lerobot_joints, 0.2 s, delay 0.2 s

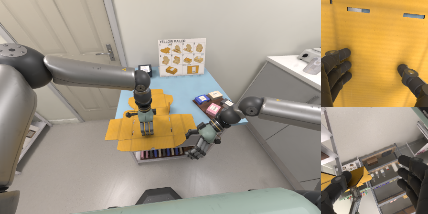R joints 98 76 -116 128 -44 31 -24, 337 -160 43, -21 74 -64, -95 1 32, 79, tips 0 -49 145, 23 47 147, 0 47 147, -23 48 147. L joints 107 13 -113 101 -68 13 -3, 485 29 20, -1 0 -100, 100 1 -1, 79, tips 0 49 145, 23 -47 146, 0 -47 146, -23 -48 147. Torso joints 684. Base. Head -6 47. Camera 130 -10 551, 68 -7 -73, -10 -99 0
{"right_j1.pos": 97.6, "right_j2.pos": 75.6, "right_j3.pos": -115.9, "right_j4.pos": 128.0, "right_j5.pos": -43.7, "right_j6.pos": 31.0, "right_j7.pos": -24.5, "right_grip.pos": 63, "right_thumb_x.pos": 0.0, "right_thumb_y.pos": -49.2, "right_thumb_z.pos": 145.3, "right_index_x.pos": 23.0, "right_index_y.pos": 47.4, "right_index_z.pos": 146.6, "right_middle_x.pos": 0.0, "right_middle_y.pos": 47.5, "right_middle_z.pos": 146.7, "right_ring_x.pos": -23.0, "right_ring_y.pos": 47.7, "right_ring_z.pos": 146.7, "left_j1.pos": 106.5, "left_j2.pos": 13.3, "left_j3.pos": -113.2, "left_j4.pos": 101.3, "left_j5.pos": -67.7, "left_j6.pos": 12.6, "left_j7.pos": -2.6, "left_grip.pos": 63, "left_thumb_x.pos": 0.0, "left_thumb_y.pos": 49.3, "left_thumb_z.pos": 144.8, "left_index_x.pos": 23.0, "left_index_y.pos": -47.5, "left_index_z.pos": 146.4, "left_middle_x.pos": 0.0, "left_middle_y.pos": -47.5, "left_middle_z.pos": 146.4, "left_ring_x.pos": -23.0, "left_ring_y.pos": -47.6, "left_ring_z.pos": 146.5, "t1.pos": 684.1, "forward.pos": 0.0, "left.pos": 0.0, "turn_left.pos": 0.0, "pan.pos": -5.8, "tilt.pos": 46.9}

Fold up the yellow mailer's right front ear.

{"right_j1.pos": 102.7, "right_j2.pos": 61.9, "right_j3.pos": -110.6, "right_j4.pos": 128.7, "right_j5.pos": -48.4, "right_j6.pos": 32.1, "right_j7.pos": -7.0, "right_grip.pos": 62, "right_thumb_x.pos": 0.0, "right_thumb_y.pos": -49.3, "right_thumb_z.pos": 144.3, "right_index_x.pos": 23.0, "right_index_y.pos": 47.5, "right_index_z.pos": 146.4, "right_middle_x.pos": 0.0, "right_middle_y.pos": 48.0, "right_middle_z.pos": 147.3, "right_ring_x.pos": -23.0, "right_ring_y.pos": 48.0, "right_ring_z.pos": 147.1, "left_j1.pos": 105.6, "left_j2.pos": 13.3, "left_j3.pos": -113.9, "left_j4.pos": 101.6, "left_j5.pos": -66.9, "left_j6.pos": 11.0, "left_j7.pos": -2.3, "left_grip.pos": 66, "left_thumb_x.pos": 0.0, "left_thumb_y.pos": 50.3, "left_thumb_z.pos": 145.2, "left_index_x.pos": 23.0, "left_index_y.pos": -49.6, "left_index_z.pos": 147.2, "left_middle_x.pos": 0.0, "left_middle_y.pos": -49.5, "left_middle_z.pos": 147.0, "left_ring_x.pos": -23.0, "left_ring_y.pos": -46.2, "left_ring_z.pos": 146.9, "t1.pos": 683.8, "forward.pos": 0.0, "left.pos": 0.0, "turn_left.pos": 0.0, "pan.pos": -5.8, "tilt.pos": 46.9}
